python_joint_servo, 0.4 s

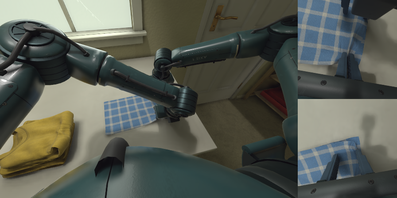R joints 101 38 -113 106 -96 68 69, 474 -150 820, 17 0 -99, 0 -100 0, 40. L joints 102 -18 -111 95 73 -76 118, 362 -150 820, 46 -1 -89, 0 -100 1, 4. Torso joints 303. Base. Head -14 49. Camera 105 -19 1228, 64 -16 -75, -24 -97 0
right.servo_j([1.760, 0.655, -1.980, 1.848, -1.671, 1.180, 1.209])
right.gripper.move(0.040)
left.servo_j([1.774, -0.311, -1.938, 1.664, 1.266, -1.321, 2.061])
left.gripper.move(0.004)
torso.move(0.303)
base.move(0.000, 0.000, 0.000)
head.move(-0.239, 0.847)

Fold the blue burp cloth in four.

right.servo_j([1.749, 0.652, -1.984, 1.843, -1.680, 1.172, 1.210])
left.gripper.move(0.003)
head.move(-0.241, 0.847)
